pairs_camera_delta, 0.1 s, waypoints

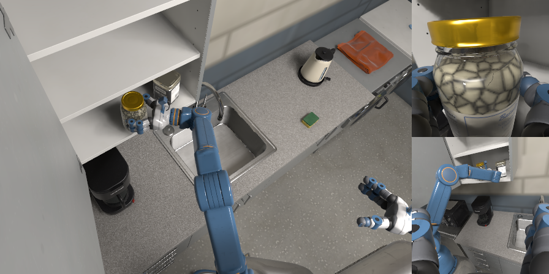R 431 177 852, -90 -38 23, 42 -56 71, 115, tips 0 -72 116, 15 70 117, -15 70 117. L -234 -84 1059, -99 -13 -7, 8 -86 51, 75, tips 0 49 116, 15 -49 117, -15 -49 117. Camera 2486, 12 -49 -86

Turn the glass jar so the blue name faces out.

R: position x=+0 y=+0 z=+0 | L: position x=+0 y=+0 z=+0 grip=-15 thumb thumb_x=+0 thumb_y=-21 thumb_z=-4 index index_x=+0 index_y=+19 index_z=-2 middle middle_x=+0 middle_y=+19 middle_z=-2
